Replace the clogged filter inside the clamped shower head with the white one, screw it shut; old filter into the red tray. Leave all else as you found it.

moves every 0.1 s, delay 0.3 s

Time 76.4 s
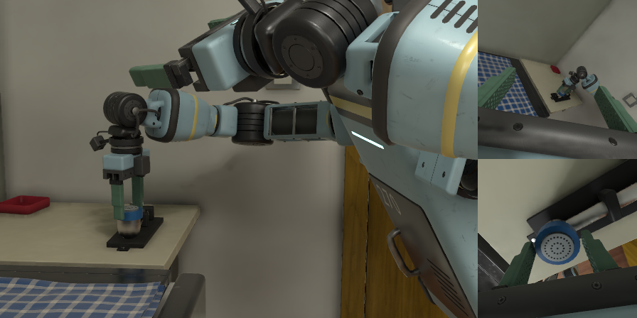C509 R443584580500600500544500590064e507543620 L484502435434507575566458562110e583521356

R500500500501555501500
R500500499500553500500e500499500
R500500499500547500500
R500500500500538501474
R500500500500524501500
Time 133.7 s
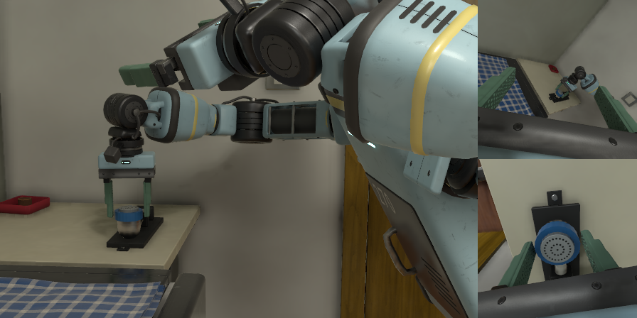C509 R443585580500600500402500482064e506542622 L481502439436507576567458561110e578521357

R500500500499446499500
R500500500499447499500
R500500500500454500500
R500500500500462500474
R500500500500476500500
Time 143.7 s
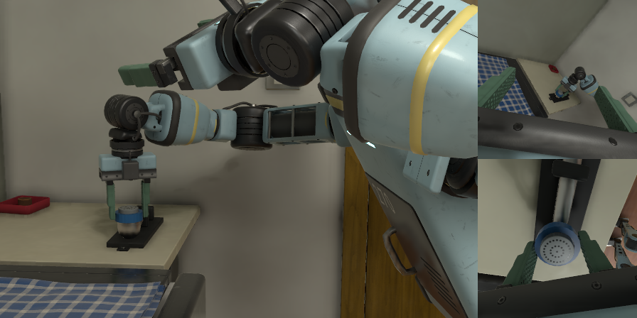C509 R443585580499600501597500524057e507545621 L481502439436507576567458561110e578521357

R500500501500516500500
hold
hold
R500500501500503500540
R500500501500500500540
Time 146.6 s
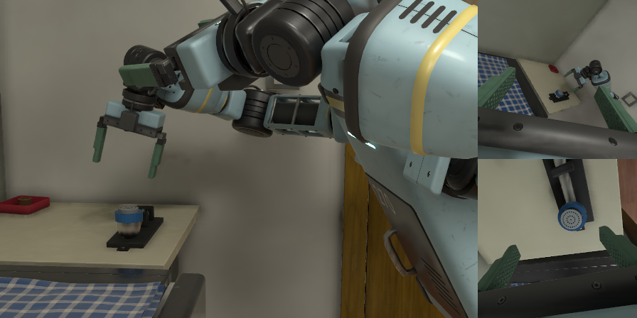C509 R441560580476597503596524484110e509537625 L481502439436507576567458561110e578521357

done
